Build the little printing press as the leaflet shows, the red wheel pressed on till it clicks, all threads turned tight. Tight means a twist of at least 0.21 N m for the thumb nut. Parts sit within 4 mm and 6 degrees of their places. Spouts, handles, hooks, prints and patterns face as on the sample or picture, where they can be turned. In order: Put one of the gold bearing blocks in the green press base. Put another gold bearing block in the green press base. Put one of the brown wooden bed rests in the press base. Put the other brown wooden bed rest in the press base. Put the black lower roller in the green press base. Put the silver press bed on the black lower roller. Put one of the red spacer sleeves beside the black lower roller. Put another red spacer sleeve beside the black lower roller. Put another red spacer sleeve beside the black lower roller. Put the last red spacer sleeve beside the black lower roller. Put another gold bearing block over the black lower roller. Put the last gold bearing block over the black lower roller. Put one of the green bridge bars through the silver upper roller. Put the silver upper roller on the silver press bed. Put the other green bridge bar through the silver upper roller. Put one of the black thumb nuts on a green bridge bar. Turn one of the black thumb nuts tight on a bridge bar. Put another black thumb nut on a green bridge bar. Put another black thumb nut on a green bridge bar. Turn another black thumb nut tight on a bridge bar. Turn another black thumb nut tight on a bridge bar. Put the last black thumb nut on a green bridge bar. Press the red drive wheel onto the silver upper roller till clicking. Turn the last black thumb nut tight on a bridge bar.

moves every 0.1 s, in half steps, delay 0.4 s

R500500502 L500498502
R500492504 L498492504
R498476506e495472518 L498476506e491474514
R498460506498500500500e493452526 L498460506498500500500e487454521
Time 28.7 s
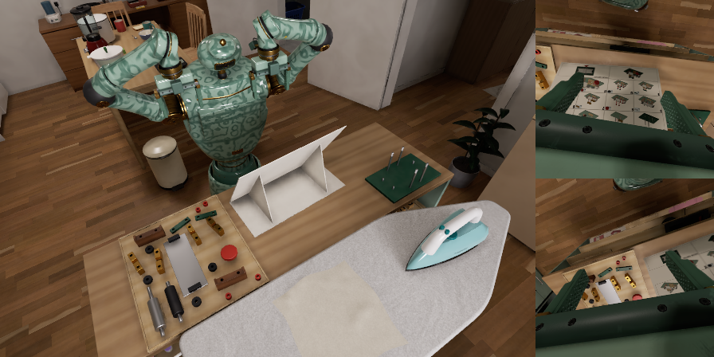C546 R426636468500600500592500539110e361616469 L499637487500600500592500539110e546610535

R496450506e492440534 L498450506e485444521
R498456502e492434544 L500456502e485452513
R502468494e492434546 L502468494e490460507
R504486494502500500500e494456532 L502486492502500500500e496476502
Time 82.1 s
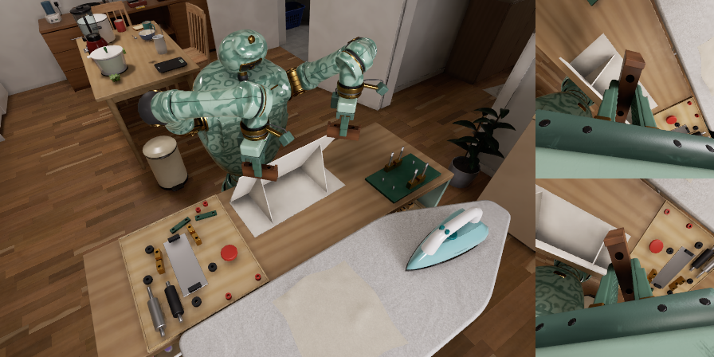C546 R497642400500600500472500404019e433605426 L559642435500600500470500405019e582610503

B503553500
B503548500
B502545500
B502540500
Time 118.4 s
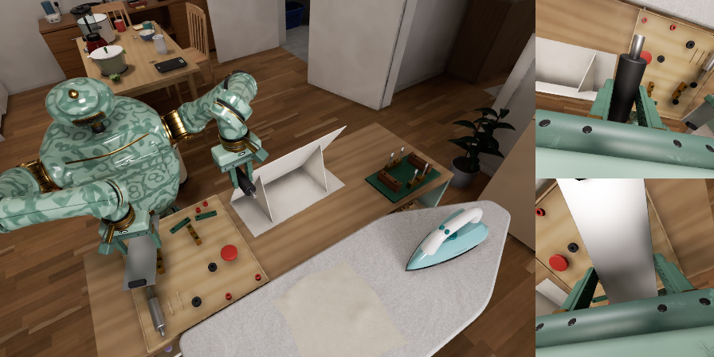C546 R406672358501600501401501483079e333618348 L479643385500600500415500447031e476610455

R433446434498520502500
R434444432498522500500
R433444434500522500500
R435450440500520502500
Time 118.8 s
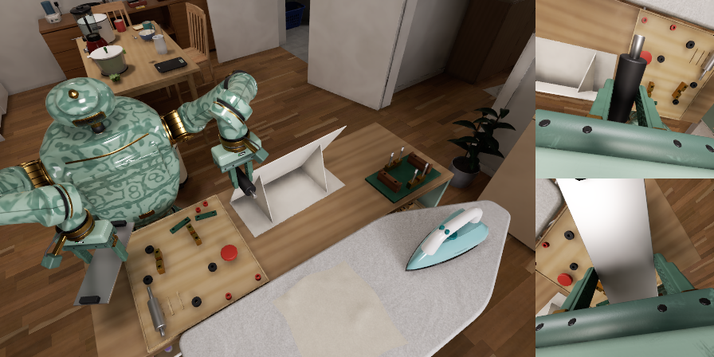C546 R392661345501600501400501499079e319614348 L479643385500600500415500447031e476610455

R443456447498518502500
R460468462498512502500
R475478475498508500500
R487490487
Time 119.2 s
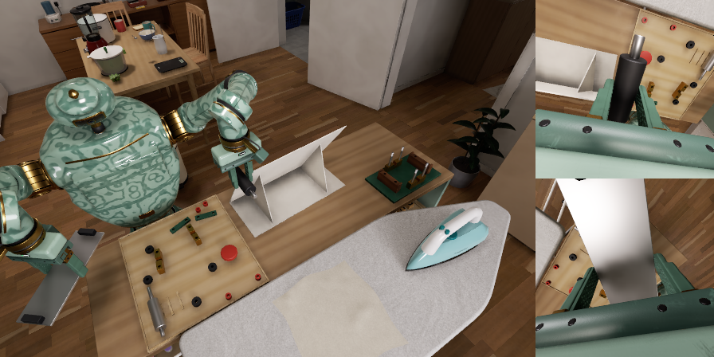C546 R378650331501600501401501514079e309610350 L479643385500600500415500447031e476610455

hold
hold
hold
B500501500
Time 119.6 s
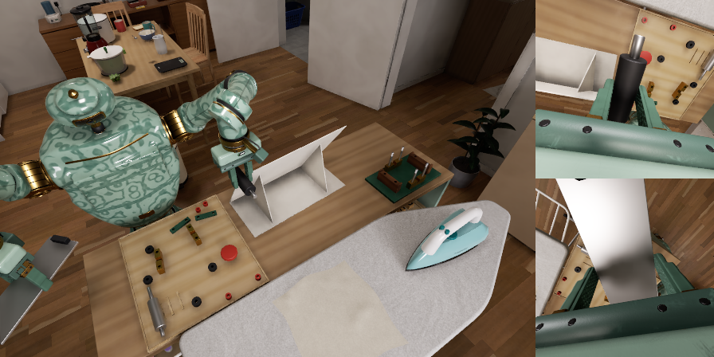C546 R370643322501600500403501524079e305607352 L479642385500600500415500447031e476610455

B500504500
B500508500
B500512500
B500516500
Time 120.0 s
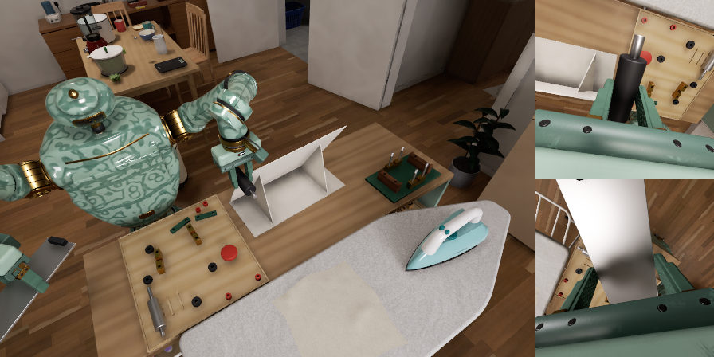C546 R369642322501600500403501524079e305607352 L479642385500600500415500447031e476610455

B500520500
B500524500
B500527500
B500531500
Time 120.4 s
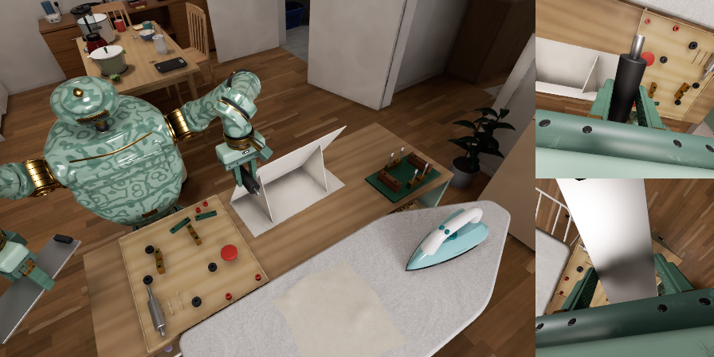C546 R372643323501600500403501524079e308607354 L482642387500600500415500447031e479610456

B500535500
B500539500
B500543500
B500546500
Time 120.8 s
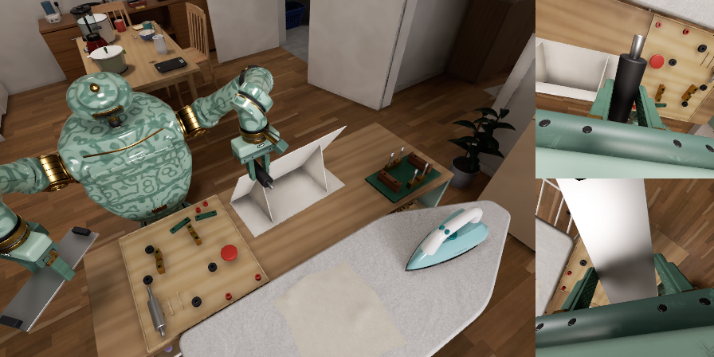C546 R381643329501600500403501524079e316607359 L491642392500600500415500447031e487610461

B499548500
B499551500
B500553500
B500556499
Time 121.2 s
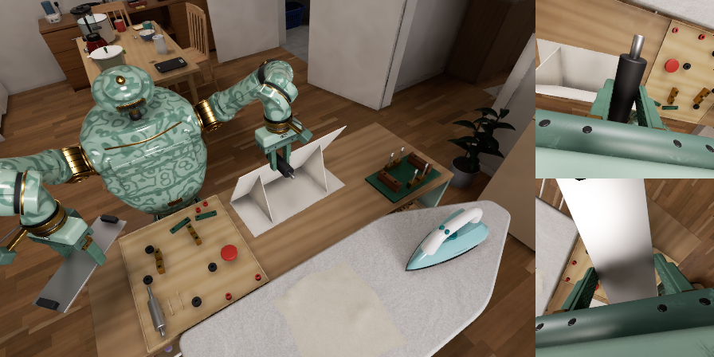C546 R396643337501600500403501524079e330607367 L506642401500600500415500447031e501610469

B500559499
B500560500
B500562500
B500564500
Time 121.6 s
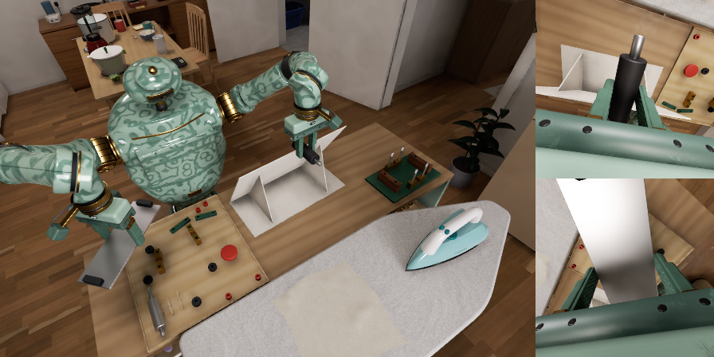C546 R415642348501600500403501524079e349607378 L525642412500600500415500447031e520610480

B500565500
B499566500
B499567500
B500568500
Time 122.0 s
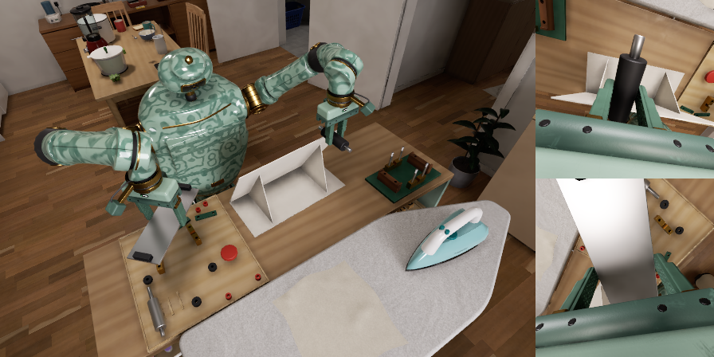C546 R438643361501600500403501524079e371607391 L547642425500600500415500448031e542610493

B500567500
B500567500
R498496502 B500567500
B500567500
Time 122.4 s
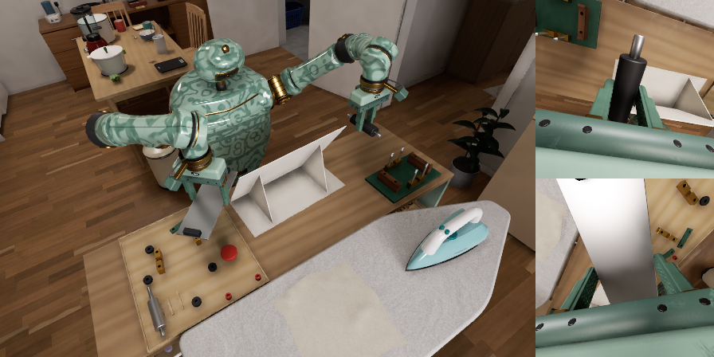C546 R462642376501600500403501524079e395607405 L572642439500600500415500447031e566610507

B500567500
B500566500
B499563500
B499563499
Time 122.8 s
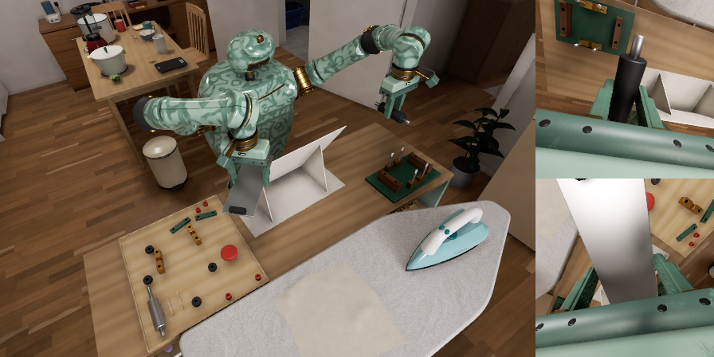C546 R487642390501600500403501524079e420607419 L597642453500600500415500447031e591610521

B500561499
B500560500
B500556501
B500555500
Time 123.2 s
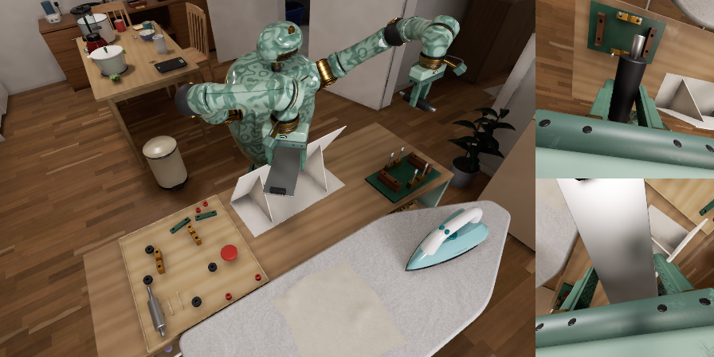C546 R511642404501600500403501524079e445607433 L621643467500600500415500447031e616610535

B500551500
B500549500
B500546500
B500542500
